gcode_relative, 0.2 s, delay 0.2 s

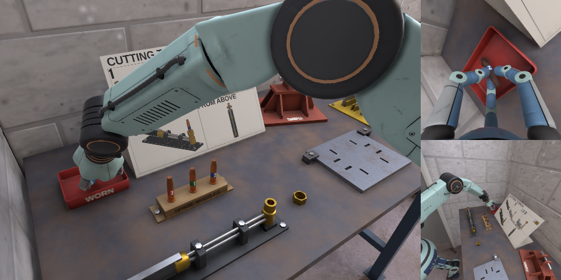R 541 501 42, 53 21 -82, -77 -29 -57, 10, tips 0 -11 145, 13 7 147, -11 7 146. Base. Camera -10 422 497, 77 -28 -58, -32 -95 2

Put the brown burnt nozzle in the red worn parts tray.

G91 G1 X0.0 Y0.0 Z0.0 A0.0 B0.0 C0.0 S19.9
M100 (thumb) 0.0 -5.0 0.0
M100 (index) 3.8 2.5 0.3
M100 (middle) -4.0 2.5 0.2
